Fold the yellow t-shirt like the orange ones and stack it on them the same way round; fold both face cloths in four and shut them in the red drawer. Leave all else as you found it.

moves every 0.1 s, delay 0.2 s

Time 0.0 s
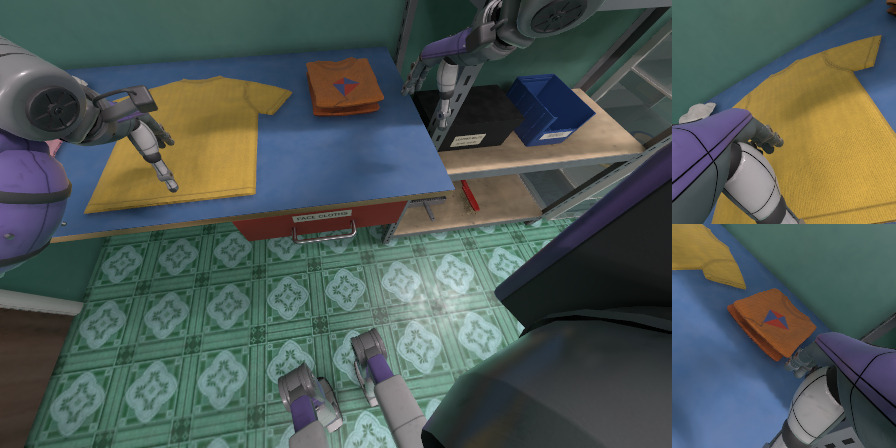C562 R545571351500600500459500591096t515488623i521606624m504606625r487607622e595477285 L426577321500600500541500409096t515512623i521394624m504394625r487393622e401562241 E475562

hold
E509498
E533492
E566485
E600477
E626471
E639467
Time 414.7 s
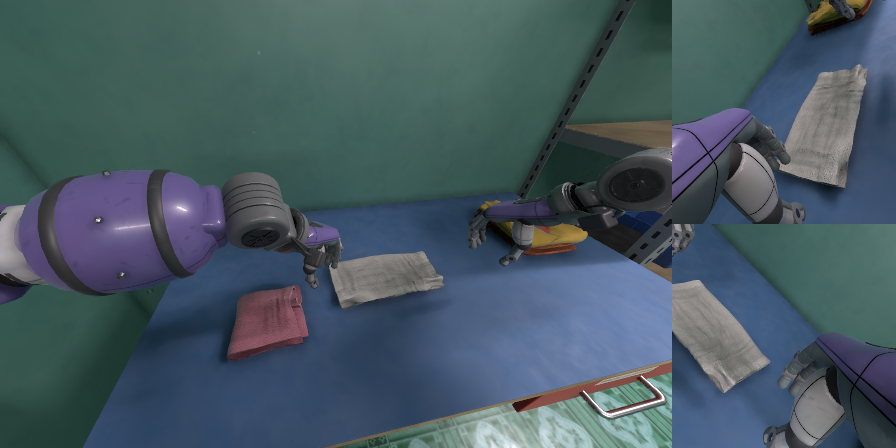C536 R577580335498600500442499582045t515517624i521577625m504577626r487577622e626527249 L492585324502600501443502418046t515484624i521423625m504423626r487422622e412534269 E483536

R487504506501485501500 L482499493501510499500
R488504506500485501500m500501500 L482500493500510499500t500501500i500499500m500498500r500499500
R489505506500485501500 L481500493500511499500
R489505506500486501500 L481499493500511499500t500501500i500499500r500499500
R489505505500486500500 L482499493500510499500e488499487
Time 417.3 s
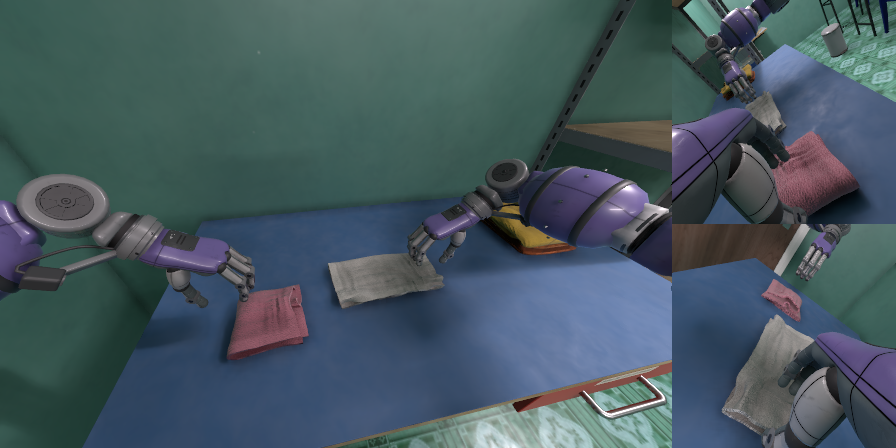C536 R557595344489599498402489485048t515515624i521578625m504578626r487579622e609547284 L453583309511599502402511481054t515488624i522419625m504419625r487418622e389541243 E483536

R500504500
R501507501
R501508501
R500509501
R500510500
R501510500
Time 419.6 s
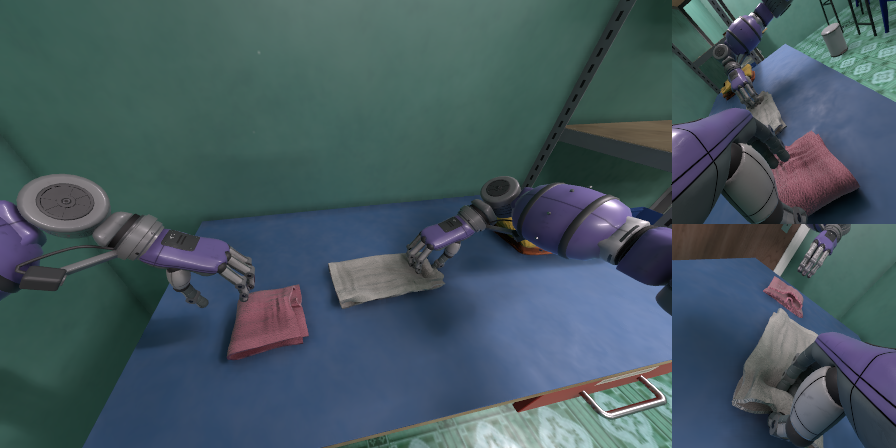C536 R556603345482598497403482485018t516534622i520567624m504569624r487568622e607551284 L453583309511599502402511481054t515488624i522419625m504419625r487418622e389541243 E483536

R500502499500500503500
R499502499500500503500t500504499i500495499m500496499r500497500
R499502500499500504500t500504499r500497500
R499502500499500505500t500504499i500496499m500497499
R499502500499500506500t500504499i500496499r500498500
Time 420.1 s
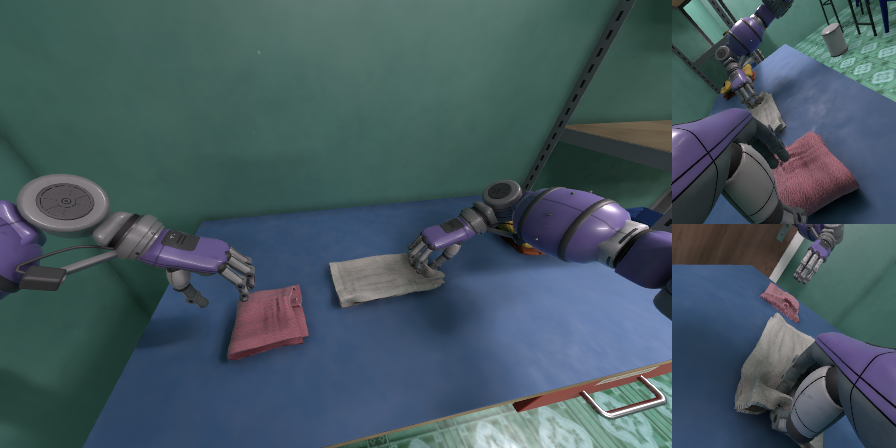C536 R556604345476597496404476485011t516537622i521563624m504564624r487563622e607552284 L453583309511599502402511481054t515488624i522419625m504419625r487418622e389541243 E483536

R500502500499500506500t501504499m500497500
R500502500498500507500t501504499i500496499r500499500
R499503499498500510500r500499500
R499503499498500511500i500496500m500498500r500498500
R500502500499500507500t501504500
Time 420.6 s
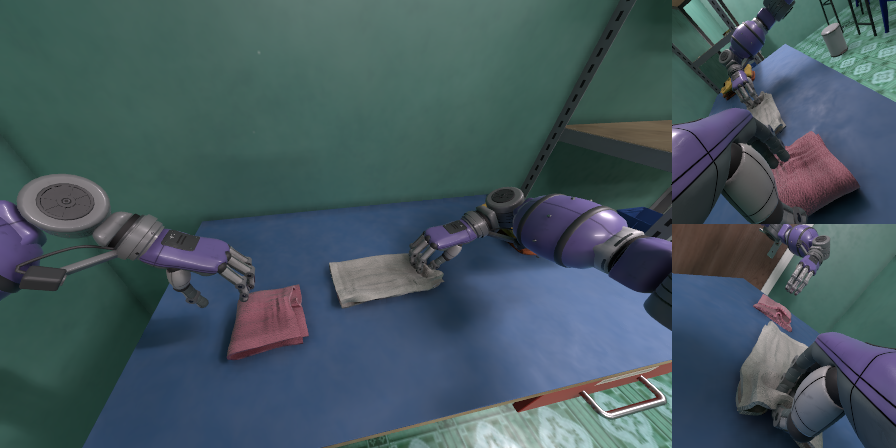C536 R555604345461592494409461486007t515539621i521561624m504562624r487560622e606554284 L453583309511599502402511481054t515488624i522419625m504419625r487418622e389541243 E483536

R499502500499500503500i500495499m500497500
Ri500494498r500498500 L500500500
Rt501504499m501496499
Rt501505499r500498500
R499503500500500502500i500494499m500496499
R499503499499500504500
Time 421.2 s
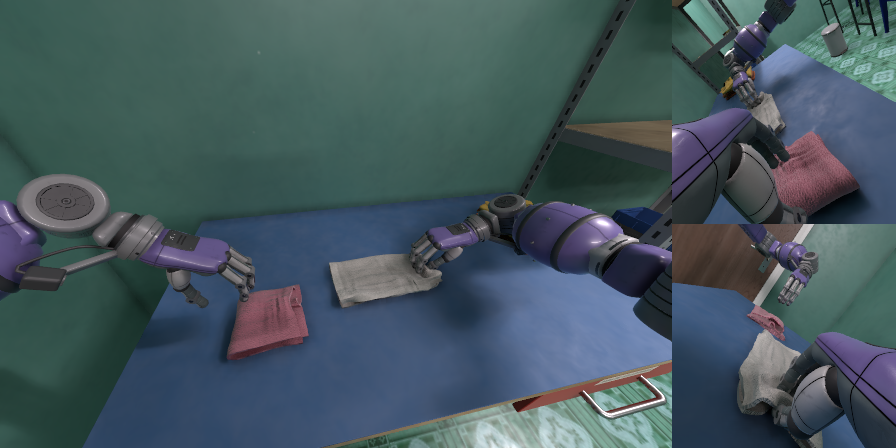C536 R555604345457590493411457487005t515541621i521561625m504562625r487558622e605556285 L453583309511599502402511481054t515488624i522419625m504419625r487418622e389541243 E483536

Ri499493498m500495498r500498499
R498503500t501506498i499492498
hold
hold
Rr500498500
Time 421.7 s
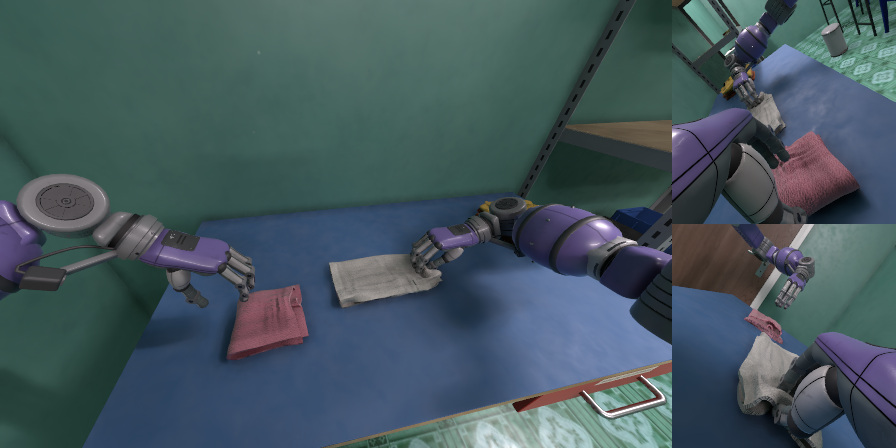C536 R554604345454588492413453487004t515541622i521560625m504561625r487557622e605557285 L453583309510599502402511481054t515488624i522419625m504419625r487418622e389541243 E483536

Rm500495498
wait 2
R498500499500500498500
R497497499501500495500
R496492499502500493500t501507498e506489499
R497488499502500491500e507485498
R497487499502500490500
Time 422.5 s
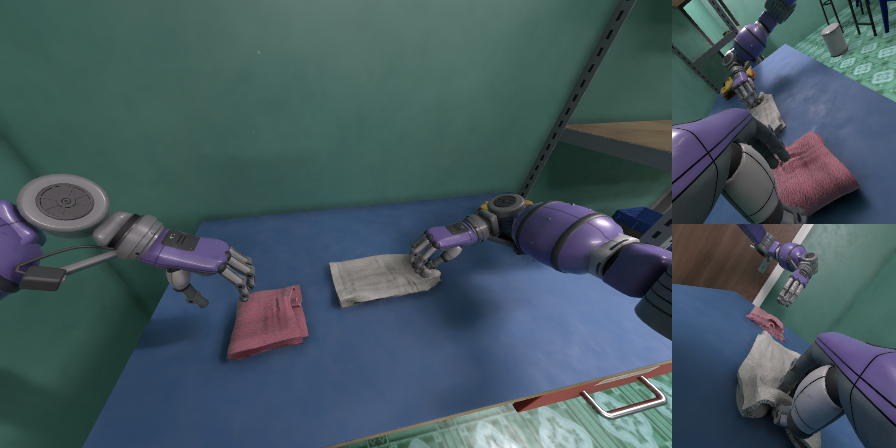C536 R553601344461592494409460486004t515540622i521559625m504560625r487555622e606554284 L453583309510599502402511481054t515488624i522419625m504419625r487418622e389541243 E483536

R496487498501500490500i500493498m500496499
R495487498501500490500
R496488499502500490500t501509497m500496499r500499500
R497490499502500492500i500493498m501496499
R498492499501500494500
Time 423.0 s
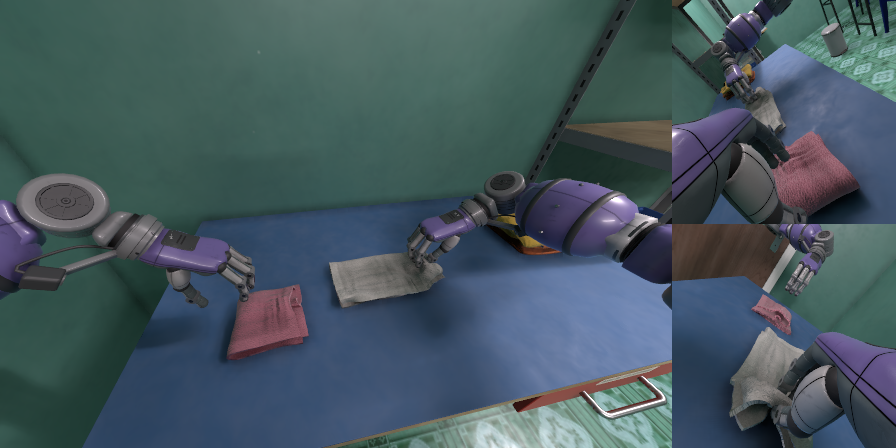C536 R552595344479598497403479485004t515539623i521558625m504559625r487554622e608548284 L453583309510599502402511481054t515488624i522419625m504419625r487418622e389541243 E483536

R499496500t501510497m500496499r500499500
Ri499493497
Rm500495498
Rt501511496i499492497r500499500
hold
hold
